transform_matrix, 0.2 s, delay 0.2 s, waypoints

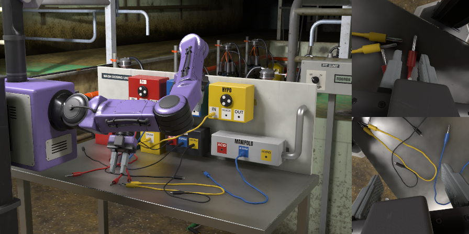R 400 -397 275, 8 19 -98, 94 -35 0, 94. L 320 -171 45, -52 -15 -84, -29 96 0, 28. Base. Camera -1005 -1207 610, 84 50 -22, 52 -86 0
right matrix: 0.342 0.937 0.076 0.400 0.916 -0.351 0.194 -0.397 0.209 0.003 -0.978 0.275; gripper: 0.094
left matrix: -0.805 -0.286 -0.520 0.320 -0.242 0.958 -0.152 -0.171 0.542 0.003 -0.840 0.045; gripper: 0.028
base: 0.000 0.000 0.000

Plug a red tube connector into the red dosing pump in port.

right matrix: 0.342 0.937 0.077 0.399 0.916 -0.351 0.195 -0.397 0.209 0.004 -0.978 0.275
left matrix: -0.791 -0.288 -0.539 0.318 -0.236 0.958 -0.164 -0.171 0.564 -0.002 -0.826 0.037
base: 0.000 0.000 -0.001
